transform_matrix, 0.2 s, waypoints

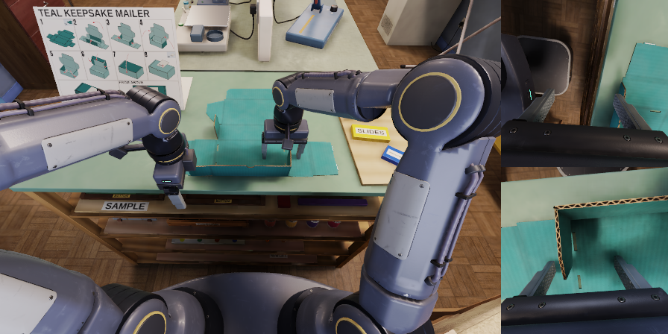R 491 -91 15, 0 0 -100, 0 100 0, 90. L 340 158 89, 0 0 -100, 100 4 0, 91. Base. Head 0 54. Camera 43 1 577, 58 0 -81, 0 -100 0
right matrix: -1.000 0.003 0.003 0.491 0.003 1.000 0.000 -0.091 -0.003 0.000 -1.000 0.015; gripper: 0.090
left matrix: -0.040 0.999 0.003 0.340 0.999 0.040 0.004 0.158 0.004 0.003 -1.000 0.089; gripper: 0.091
base: 0.000 0.000 0.000
head: 0.000 0.950

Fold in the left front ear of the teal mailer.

right matrix: -1.000 0.003 -0.002 0.491 0.003 1.000 0.008 -0.091 0.002 0.008 -1.000 0.008
left matrix: -0.026 1.000 -0.002 0.331 1.000 0.026 0.003 0.158 0.004 -0.002 -1.000 0.049
